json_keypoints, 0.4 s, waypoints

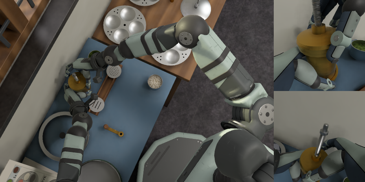R 609 -6 101, -8 56 -82, 99 13 0, 75, tips 12 -5 104, 20 82 105, 5 83 105, -9 34 55. L 607 -4 16, 12 -66 -74, -98 -19 1, 64, tips 12 0 105, 20 -76 106, 7 -77 105, -9 -36 46. Base. Camera 252 124 1272, 13 -19 -97, -80 -61 1
{"right": {"points": [618.3, -73.8, 199.8, 562.0, -12.7, 101.2, 655.8, -0.2, 100.8], "thumb": [12.4, -4.8, 104.5], "index": [19.9, 82.4, 105.5], "middle": [5.3, 82.6, 105.1], "ring": [-8.6, 34.0, 55.1]}, "left": {"points": [593.3, 75.5, 105.0, 566.1, -11.5, 16.4, 648.5, 4.0, 15.5], "thumb": [12.3, -0.4, 104.6], "index": [19.8, -76.3, 106.0], "middle": [6.7, -77.2, 105.1], "ring": [-8.7, -36.3, 46.4]}, "base": [0.0, 0.0, 0.000]}

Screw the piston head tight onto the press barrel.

{"right": {"points": [654.6, -58.3, 200.4, 577.1, -34.4, 101.6, 644.3, 21.9, 101.4], "thumb": [12.5, -4.9, 104.4], "index": [19.9, 75.5, 105.1], "middle": [5.1, 74.5, 105.0], "ring": [-8.6, 34.0, 55.2]}, "left": {"points": [593.8, 75.8, 104.8, 573.9, -10.1, 16.5, 641.1, 2.6, 15.6], "thumb": [14.8, -39.6, 98.7], "index": [17.0, -57.8, 104.9], "middle": [6.5, -56.4, 102.1], "ring": [-8.7, -35.8, 46.8]}, "base": [0.0, -0.2, 0.000]}
